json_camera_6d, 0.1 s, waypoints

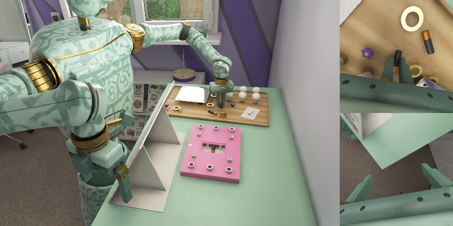R -140 158 547, 7 84 54, 85 23 -47, 110. L 262 -47 1289, 7 85 53, -99 11 -4, 13. Base. Camera 700, -7 -84 -54
{"right": {"position": [-0.140, 0.158, 0.547], "rotation": [0.519, -0.496, 0.696, 0.852, 0.231, -0.470], "gripper": 0.110}, "left": {"position": [0.262, -0.047, 1.289], "rotation": [0.088, 0.520, -0.850, -0.994, 0.107, -0.037], "gripper": 0.013}, "base": [0.000, 0.000, 0.000]}

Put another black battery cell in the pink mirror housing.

{"right": {"position": [-0.140, 0.158, 0.546], "rotation": [0.515, -0.498, 0.697, 0.854, 0.226, -0.469], "gripper": 0.110}, "left": {"position": [0.250, -0.079, 1.242], "rotation": [0.270, 0.491, -0.828, -0.960, 0.205, -0.191], "gripper": 0.000}, "base": [0.000, 0.000, 0.000]}
